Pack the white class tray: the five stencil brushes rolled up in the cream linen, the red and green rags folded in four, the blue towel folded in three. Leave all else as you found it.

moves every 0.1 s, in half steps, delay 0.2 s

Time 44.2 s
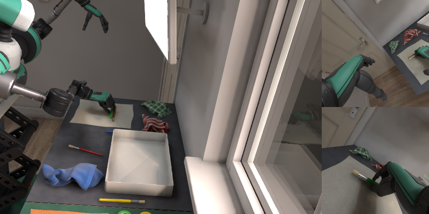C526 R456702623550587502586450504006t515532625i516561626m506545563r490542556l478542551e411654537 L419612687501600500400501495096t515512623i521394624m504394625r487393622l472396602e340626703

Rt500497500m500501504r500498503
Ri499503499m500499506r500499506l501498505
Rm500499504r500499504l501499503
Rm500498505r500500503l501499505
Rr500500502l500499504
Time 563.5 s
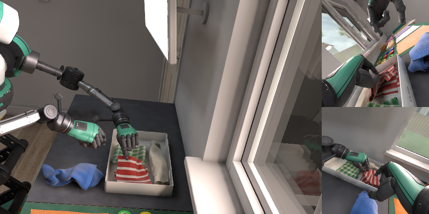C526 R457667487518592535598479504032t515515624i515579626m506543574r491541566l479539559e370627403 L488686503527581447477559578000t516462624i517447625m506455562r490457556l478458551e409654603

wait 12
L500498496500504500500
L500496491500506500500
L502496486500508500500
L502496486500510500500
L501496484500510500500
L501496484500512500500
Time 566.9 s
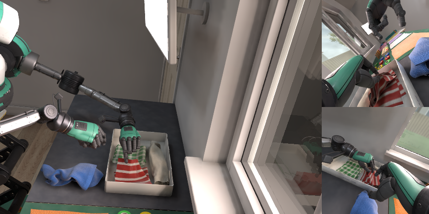C526 R457667487518592535598479504032t515515624i515579626m506543574r491541566l479539559e370627403 L488684496517580443490559580000t516462624i517447625m506455562r490457556l478458551e412653590

L507498481501496497500
L507498481501496497500
L506498480501496497500
L505500478501496497500e503492483
L507500477500494496500e503492483
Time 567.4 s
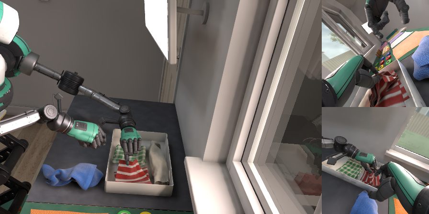C526 R457667487518592535598479504032t515515624i515579626m506543574r491541566l479539559e370627403 L490684492520580444489559580000t516462624i517447625m506455562r490457556l478458551e413653586

L507500477500494496500
L507498477501494497500
L508498479501494497500
L507498477
L506500480499496498500
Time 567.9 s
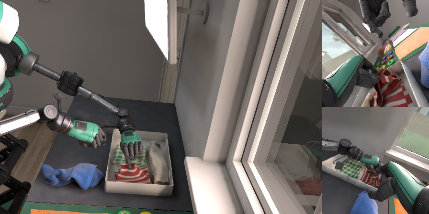C526 R457667487518592535598479504032t515515624i515579626m506543574r491541566l479539559e370627403 L492685486524580445487559580000t516462624i517447625m506455562r490457556l478458551e413652581

L505500482499496498500
L505500487501496497500
hold
hold
hold
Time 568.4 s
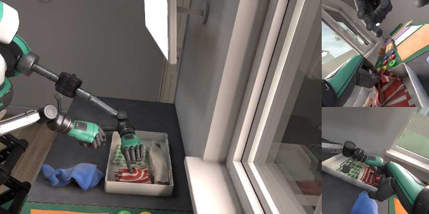C526 R457667487518592535598479504032t515515624i515579626m506543574r491541566l479539559e370627403 L494685481528580446485559580000t516462624i517447625m506455562r490457556l478458551e413651575

hold
L499500507
L499502512
L499506516499502503500e502498514
L498506519
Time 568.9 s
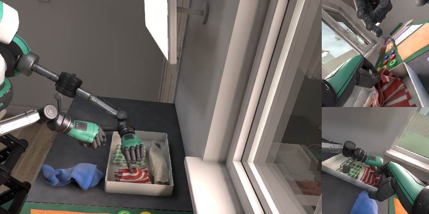C526 R457667487518592535598479504032t515515624i515579626m506543574r491541566l479539559e370627403 L494685482528580447485558580000t516462624i517447625m506455562r490457556l478458551e413651576

L498504521
L497506521
L495506522499502503500
L497508521
L496508520499502503500
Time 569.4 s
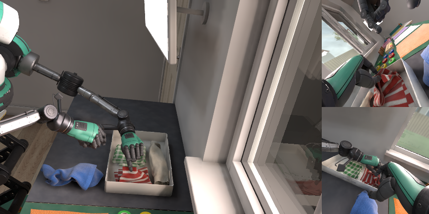C526 R457667487518592535598479504032t515515624i515579626m506543574r491541566l479539559e370627403 L493687487527580446485559580000t516462624i517447625m506455562r490457556l478458551e413652581

L497508521
L497508521501502502500
L496510520501502502500
L497512521499502503500
L497512521
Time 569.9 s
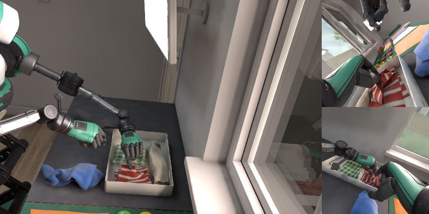C526 R457667487518592535598479504032t515515624i515579626m506543574r491541566l479539559e370627403 L492689493524580446485559580000t516462624i517447625m506455562r490457556l478458551e412654586

L497514521
L496514520499502503500
L497512517
L497512517
L496514515501502502500
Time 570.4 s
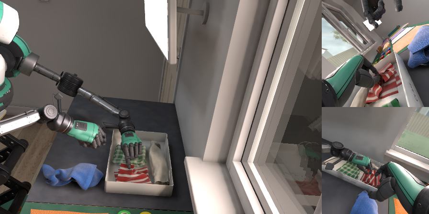C526 R457667488518592535598479504032t515515624i515579626m506543574r491541566l479539559e370627403 L491693498522580444485559579000t516462624i517447625m506455562r490457556l478458551e411656589

L498512514
L499512512
L499512512499500503500
L498510510
L497508508
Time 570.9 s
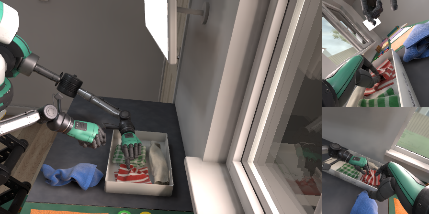C526 R457667487518592535598479504032t515515624i515579626m506543574r491541566l479539559e370627403 L491696502521581444485559580000t516462624i517447625m506455562r490457556l478458551e410658591

hold
hold
hold
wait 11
L503492497
L505484496
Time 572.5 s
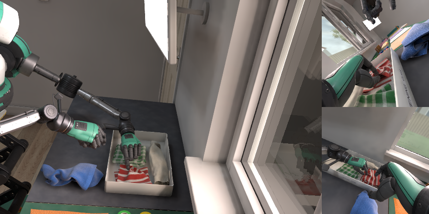C526 R457667487518592535598479504032t515515624i515579626m506543574r491541566l479539559e370627403 L490698503520581444485559579000t516462624i517447625m506455562r490457556l478458551e409659591

L506480495
L506478495501500497500
L507478492
L508480494501498497500e506484499
L509482496e505484502
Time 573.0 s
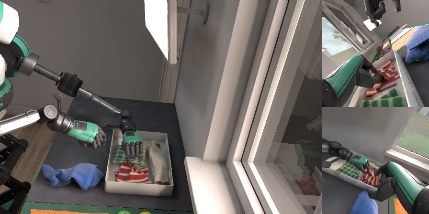C526 R457667487518592535598479504032t515515624i515579626m506543574r491541566l479539559e370627403 L492693502520580444485559580000t516462624i517447625m506455562r490457556l478458551e410657591

L507482497500498496500e503490503
L507484497500496496500
L509482496501494493500
L507486497
L505490498500498496500
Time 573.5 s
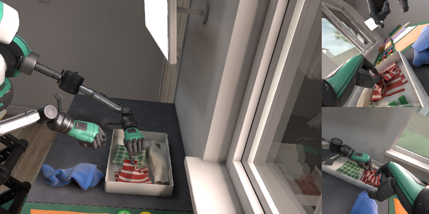C526 R457667487518592535598479504032t515515624i515579626m506543574r491541566l479539559e370627403 L494689501524580445485559579000t516462624i517447625m506455562r490457556l478458551e412654591

L504494498
hold
hold
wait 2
L495500498
L491500495501504502500
